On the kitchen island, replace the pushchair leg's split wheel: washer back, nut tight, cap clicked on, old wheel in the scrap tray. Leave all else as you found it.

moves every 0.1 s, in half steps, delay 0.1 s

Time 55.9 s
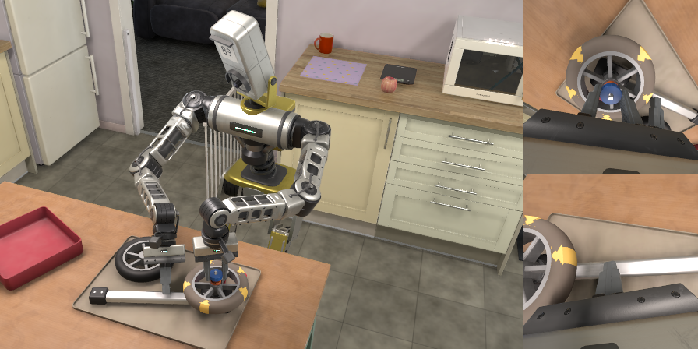C534 R441769495508576436401500487000e411737597 L475752496500600499409500459034e533715536

L499504497502392501500
L499504497501392498500
L499502497501396498500
L499502497500422500500
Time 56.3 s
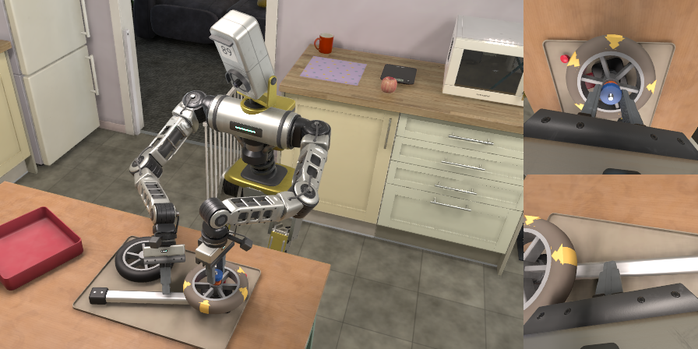C534 R441769495508576436401500487000e411737597 L475752496500600500467500406034e531717537

L499502497500454500500
L499498497500478500500
L499494497
hold
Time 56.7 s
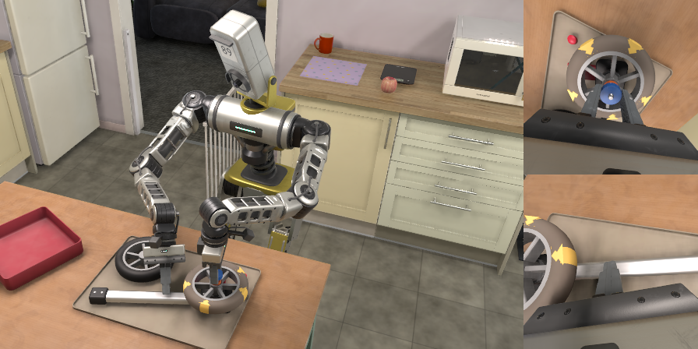C534 R441769495508576436401500487000e411737597 L475752496500600499488499401034e531717537

L499500497
hold
hold
L498486496
L498468496
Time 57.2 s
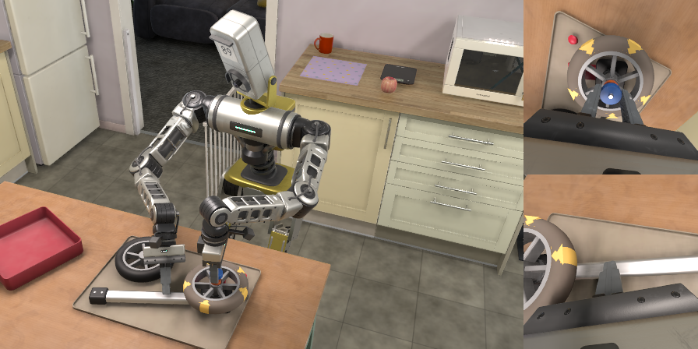C534 R441769495508576436401500487000e411737597 L475750495500600500488500401034e531716537

L498444499e495456497
Re507506497 L500432500500502500500e502438497
L514448504500512500500e521452494
L527480511502522501500e542480492
